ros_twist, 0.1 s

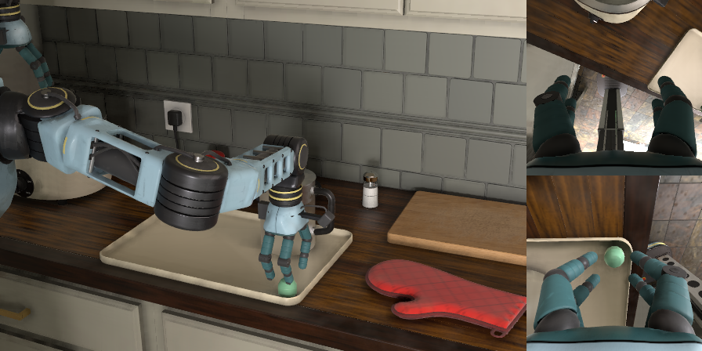R 203 -594 63, 0 0 -100, -91 41 0, 43, tips 18 -30 131, 19 29 131, -19 29 131, -19 -29 131. L 514 -23 335, 0 0 -100, 0 -100 0, 112, tips 19 66 131, 19 -66 131, -19 -66 131, -19 66 131. Camera -1110 -629 773, 93 5 -37, 4 -100 -3

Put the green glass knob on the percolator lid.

right_twist: {linear: {x: 0.000, y: 0.000, z: 0.000}, angular: {x: 0.00, y: 0.00, z: 0.00}}
right_gripper: {position: 0.043}
right_thumb: {thumb_x: 0.000, thumb_y: 0.000, thumb_z: 0.000}
right_index: {index_x: 0.000, index_y: 0.000, index_z: 0.000}
right_middle: {middle_x: 0.000, middle_y: 0.000, middle_z: 0.000}
right_ring: {ring_x: 0.000, ring_y: 0.000, ring_z: 0.000}
left_twist: {linear: {x: 0.000, y: 0.000, z: 0.000}, angular: {x: 0.00, y: 0.00, z: 0.00}}
left_gripper: {position: 0.112}
left_thumb: {thumb_x: 0.000, thumb_y: 0.000, thumb_z: 0.000}
left_index: {index_x: 0.000, index_y: 0.000, index_z: 0.000}
left_middle: {middle_x: 0.000, middle_y: 0.000, middle_z: 0.000}
left_ring: {ring_x: 0.000, ring_y: 0.000, ring_z: 0.000}
